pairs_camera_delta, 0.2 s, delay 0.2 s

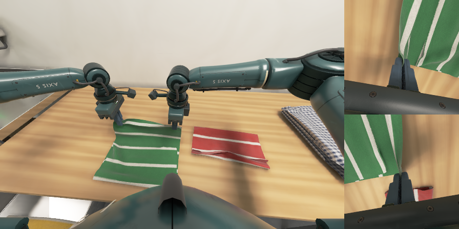R 10 46 485, -5 70 71, 7 -71 70, 3. L -219 31 504, 4 71 70, -8 70 -71, 3. Base. Head 0 43. Camera 1283, 0 -73 -68

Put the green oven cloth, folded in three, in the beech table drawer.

R: position x=+0 y=+1 z=-7 rotation rx=+0.5 ry=+0.2 rz=-0.2 grip=+1 | L: position x=-1 y=+1 z=-6 rotation rx=+0.5 ry=+0.0 rz=+0.0 grip=+1
